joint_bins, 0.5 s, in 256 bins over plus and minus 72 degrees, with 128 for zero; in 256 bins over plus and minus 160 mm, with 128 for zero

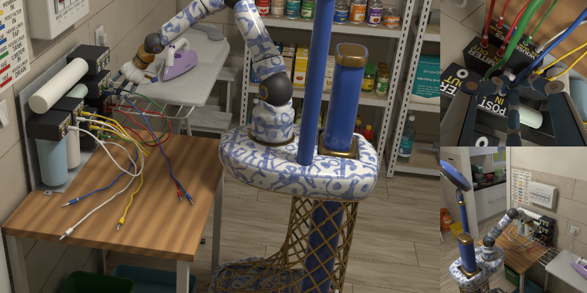R joints 46 34 43 107 124 -18 124, 638 -99 219, 58 -2 -82, 0 100 -2, 16, tips 0 -16 146, 14 8 146, -14 8 146. Torso joints 582. Base. Camera -39 1747 1075, 14 -87 -48, -98 -18 4

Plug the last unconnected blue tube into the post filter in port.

127 126 124 131 125 135 132 18 128 143 119 112 118 115 145 118 115 128 128 128 128
